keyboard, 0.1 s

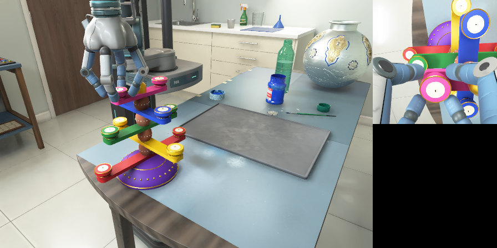R -161 193 569, 1 100 1, 100 -1 -1, 47, tips 0 -33 157, 33 0 157, 0 33 157, -32 0 158. Base. Camera 458, 0 45 89, 100 1 0

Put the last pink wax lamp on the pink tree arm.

> z5 middle 0 -2 0 ring 2 0 0
